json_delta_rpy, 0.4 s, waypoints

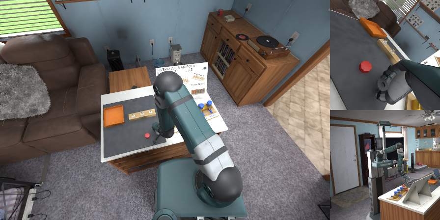R 416 229 850, 0 0 -100, 86 51 0, 32, tips 15 24 124, 24 72 126, 7 71 125. Base. Head 0 56. Camera 11 174 1744, 56 0 -83, 0 -100 0

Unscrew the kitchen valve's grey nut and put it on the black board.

{"arm": {"position": {"x": -0.3, "y": 1.6, "z": -13.7}, "rotation": {"roll": 0.1, "pitch": -0.1, "yaw": -0.1}, "grip": 0.34, "thumb": {"thumb_x": 0.0, "thumb_y": -1.2, "thumb_z": 0.1}, "index": {"index_x": 0.0, "index_y": 1.0, "index_z": 0.0}, "middle": {"middle_x": 0.0, "middle_y": 1.0, "middle_z": 0.0}}, "head": {"pan": -0.2, "tilt": 0.0}}
